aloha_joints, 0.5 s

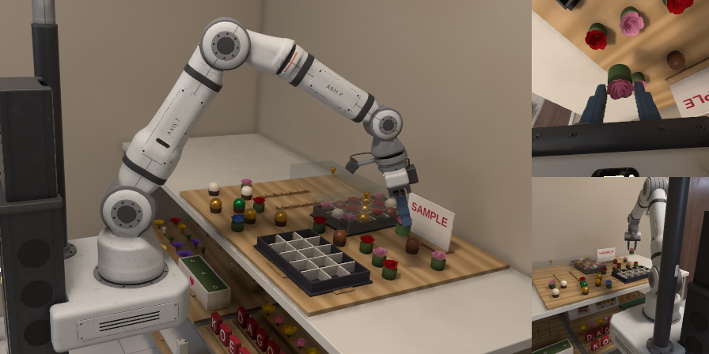R joints 24 23 96 -6 41 14, 610 -258 928, 28 -19 -94, 57 82 0, 36. Torso joints 362. Base. Camera -265 -1177 1404, 46 83 -31, 88 -47 6
[0.416, 0.401, 1.680, -0.098, 0.721, 0.248, 0.32, 0.362, 0.000, 0.000, 0.000]

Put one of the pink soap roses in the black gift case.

[0.477, 0.188, 2.023, -0.173, 0.594, 0.416, 0.28, 0.362, 0.000, 0.000, 0.000]
